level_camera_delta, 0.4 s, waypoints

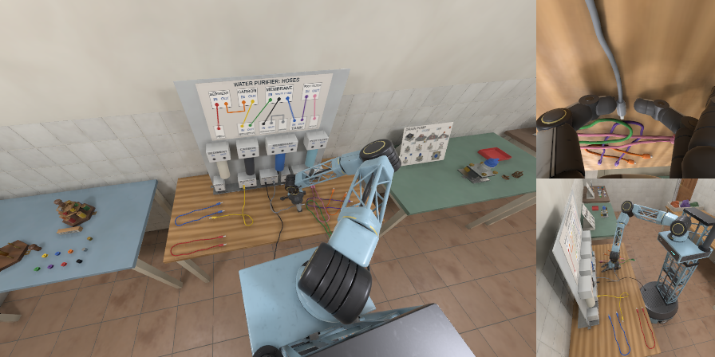R 215 1080 669, 27 96 8, -11 -5 99, 24, tips 0 -25 159, 30 125 157, 0 22 160, -30 125 157. Base. Head -16 50. Camera 1887, 0 77 64, 100 0 0

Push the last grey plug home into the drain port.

R502505497500500500501t500500500i500499500m500500500r500499500 B500500500
